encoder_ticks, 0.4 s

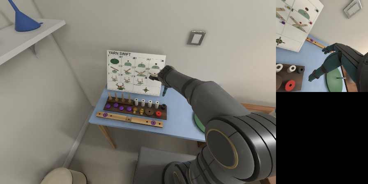R joints -20 1 0 116 -41 45 75, 469 69 196, 0 0 -100, 86 -51 0, 81, tips 13 -10 103, 18 89 104, 3 90 105. Torso joints 514. Base. Camera 16 172 683, 64 11 -76, 17 -99 0
1820,2061,2043,3369,1586,2556,2903,81,13,-10,103,18,89,104,3,90,105,514,0,0,2048

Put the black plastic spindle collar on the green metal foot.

1810,2145,2032,3453,1440,2441,3093,54,13,8,104,18,72,106,3,72,105,514,0,0,2048
